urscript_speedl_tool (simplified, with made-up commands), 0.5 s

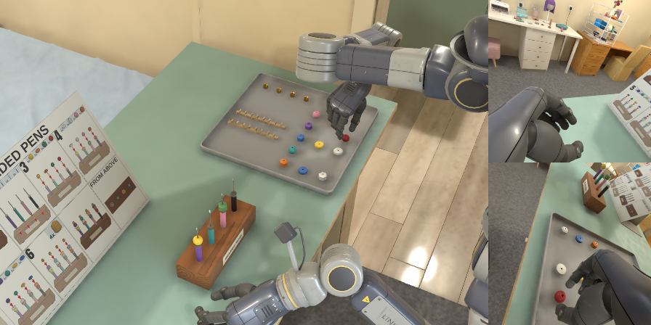R 251 1076 1214, 0 100 0, -73 0 -68, 14, tips 15 26 124, 15 68 126, 7 44 74, -10 41 66, -21 39 59. L -59 952 629, -68 57 46, 56 0 83, 25, tips 15 -27 124, 21 -66 125, 4 -67 125, -12 -67 122, -27 -69 109. Base. Camera 1111, 0 70 72, 100 0 0

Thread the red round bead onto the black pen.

right: speedl(in_tool([0.001, 0.001, 0.027, 0.00, 0.00, 0.00]), a=5)
right: rq_move(220)
right: set_thumb([-0.001, 0.005, 0.000])
right: set_index([0.001, -0.006, 0.000])
right: set_middle([0.000, 0.000, 0.000])
right: set_ring([0.000, 0.000, 0.000])
right: set_little([0.000, 0.000, 0.000])
left: speedl(in_tool([0.000, 0.000, 0.000, 0.00, 0.00, 0.00]), a=5)
left: rq_move(189)
left: set_thumb([0.000, 0.000, 0.000])
left: set_index([0.000, 0.000, 0.000])
left: set_middle([0.000, 0.000, 0.000])
left: set_ring([0.000, 0.000, 0.000])
left: set_little([0.000, 0.000, 0.000])
set_base([0.000, 0.000, 0.000])
